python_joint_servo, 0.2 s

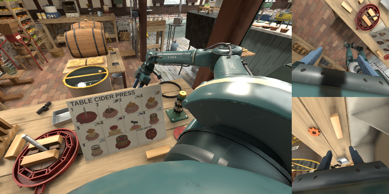R joints 83 74 -96 86 -66 59 -56, 495 -393 173, 25 42 -88, -86 52 1, 54. L joints 4 136 18 96 140 -102 18, 333 363 536, 0 0 -100, 0 -100 0, 110. Torso joints 464. Base. Head -46 43. Camera 87 -59 597, 51 -53 -68, -72 -70 0
right.servo_j([1.444, 1.289, -1.677, 1.495, -1.159, 1.027, -0.983])
right.gripper.move(0.054)
left.servo_j([0.074, 2.379, 0.312, 1.679, 2.440, -1.773, 0.306])
left.gripper.move(0.110)
torso.move(0.464)
base.move(0.000, 0.000, 0.000)
head.move(-0.800, 0.749)

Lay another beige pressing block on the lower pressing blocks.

right.servo_j([1.339, 1.265, -1.706, 1.406, -1.059, 0.932, -1.153])
left.servo_j([0.073, 2.380, 0.313, 1.677, 2.440, -1.774, 0.305])
